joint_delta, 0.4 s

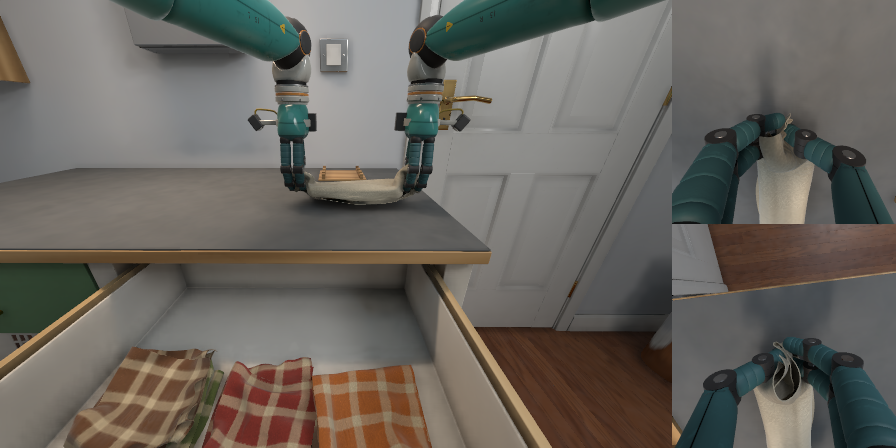R joints 107 36 -78 44 -87 85 34, 670 -155 224, 0 1 -100, -100 7 0, 0, tips 0 -5 142, 12 7 145, -12 8 145. L joints 112 22 -83 27 -83 84 25, 680 79 223, 2 1 -100, 100 -5 2, 0, tips 0 6 142, 12 -7 145, -12 -8 145. Torso joints 408. Base. Head 0 24. Camera 192 0 348, 91 0 -41, 0 -100 0

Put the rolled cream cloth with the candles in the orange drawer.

R505504501506502505503500t500518490i500484493m500484493 L505506501509501505504500t500484491i500514494m500514493 B500500500 E499501
